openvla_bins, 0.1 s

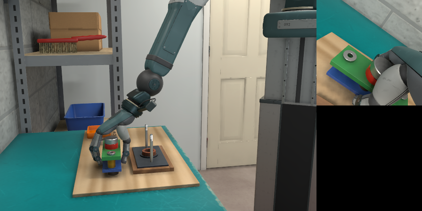R -127 147 859, 3 100 3, -99 4 -15, 46, tips 16 16 124, 24 77 125, 7 77 125. Base. Camera 350, -1 -98 -21

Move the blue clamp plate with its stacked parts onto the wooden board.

128 128 128 128 128 128 165 128 126 128 128 131 128 128 131 128 128 128 128
